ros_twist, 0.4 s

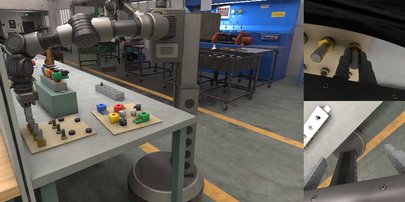R 334 -194 1163, 0 0 -100, 0 -100 0, 110. L 653 468 897, 0 0 -100, 52 -85 0, 16. Base. Camera 269 1306 1253, -12 -94 -33, -99 13 0

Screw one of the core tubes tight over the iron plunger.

right_twist: {linear: {x: 0.000, y: 0.000, z: 0.000}, angular: {x: 0.00, y: 0.00, z: 0.00}}
right_gripper: {position: 0.110}
left_twist: {linear: {x: -0.076, y: -0.015, z: 0.075}, angular: {x: -0.01, y: 0.01, z: -0.25}}
left_gripper: {position: 0.000}
cmd_vel: {linear: {x: 0.000, y: 0.000}, angular: {z: 0.000}}
